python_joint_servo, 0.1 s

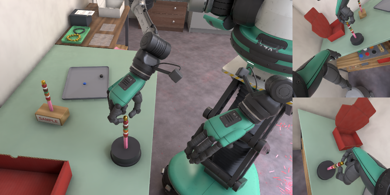R joints 98 52 -98 111 54 -70 73, 541 -164 153, -1 -1 -100, 100 -10 -1, 9, tips 18 30 106, 18 64 108, 7 44 74, -10 40 65, -21 40 59. L joints 60 46 -61 127 47 -76 41, 437 52 147, 1 -1 -100, -86 51 -1, 96, tips 15 12 123, 21 -106 124, 4 -106 125, -13 -107 122, -28 -104 102. Torso joints 263. Camera 829 191 617, -55 -54 -64, -72 69 5
right.servo_j([1.712, 0.900, -1.710, 1.935, 0.938, -1.229, 1.274])
right.gripper.move(0.009)
right.move_thumb(0.018, 0.030, 0.106)
right.move_index(0.018, 0.064, 0.108)
right.move_middle(0.007, 0.044, 0.074)
right.move_ring(-0.010, 0.040, 0.065)
right.move_little(-0.021, 0.040, 0.059)
left.servo_j([1.043, 0.805, -1.062, 2.212, 0.815, -1.333, 0.716])
left.gripper.move(0.096)
left.move_thumb(0.015, 0.012, 0.123)
left.move_index(0.021, -0.106, 0.124)
left.move_middle(0.004, -0.106, 0.125)
left.move_ring(-0.013, -0.107, 0.122)
left.move_little(-0.028, -0.104, 0.102)
torso.move(0.263)

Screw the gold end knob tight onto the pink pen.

right.servo_j([1.726, 0.994, -1.719, 1.889, 1.181, -0.927, 0.676])
right.move_ring(-0.010, 0.040, 0.066)
right.move_little(-0.021, 0.039, 0.059)
left.servo_j([1.047, 0.804, -1.059, 2.214, 0.818, -1.337, 0.716])
torso.move(0.262)
